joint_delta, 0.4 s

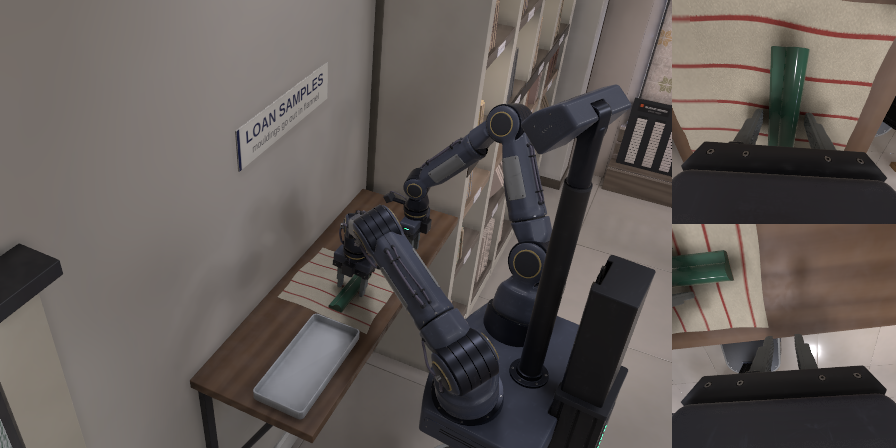R joints 6 29 -3 108 -28 43 8, 433 -278 88, 0 0 -100, 7 -100 0, 30. L joints -28 73 6 66 -32 53 -33, 527 -103 19, 7 0 -100, -99 -8 -7, 60. Torso joints 521. Base. Camera -262 1201 1373, 44 -67 -60, -83 -56 2

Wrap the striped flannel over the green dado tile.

R473520496510491481538500 L476410476597532496624470 B500500500
